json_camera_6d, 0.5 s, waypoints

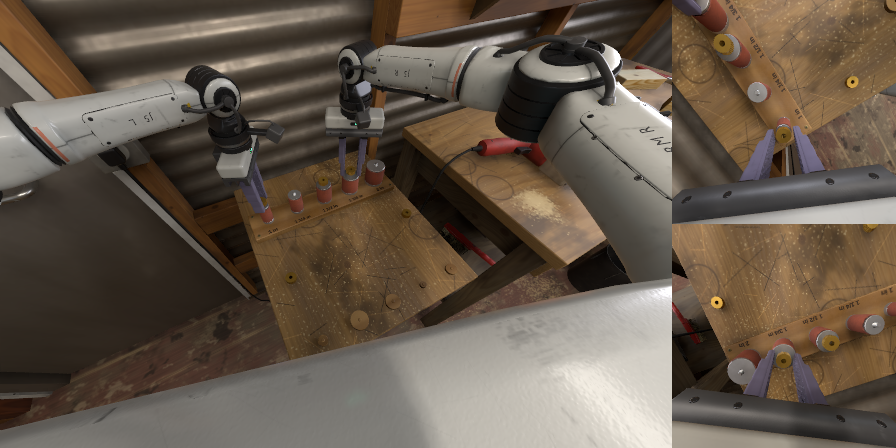R 41 -152 630, 0 58 82, -100 -3 2, 34. L -190 -57 561, 0 57 82, 5 82 -57, 34. Base. Head -12 55. Camera 1276, 0 -57 -82
{"right": {"position": [0.041, -0.152, 0.630], "rotation": [-0.032, 0.815, -0.579, -0.999, -0.028, 0.017], "gripper": 0.034}, "left": {"position": [-0.190, -0.057, 0.561], "rotation": [0.999, -0.044, 0.028, 0.052, 0.819, -0.571], "gripper": 0.034}, "base": [0.000, 0.000, 0.000], "head": [-0.209, 0.958]}

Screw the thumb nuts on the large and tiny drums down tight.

{"right": {"position": [0.042, -0.152, 0.629], "rotation": [0.494, 0.709, -0.503, -0.869, 0.404, -0.286], "gripper": 0.034}, "left": {"position": [-0.190, -0.057, 0.560], "rotation": [0.817, -0.471, 0.333, 0.577, 0.667, -0.471], "gripper": 0.034}, "base": [0.000, 0.000, 0.000], "head": [-0.211, 0.958]}
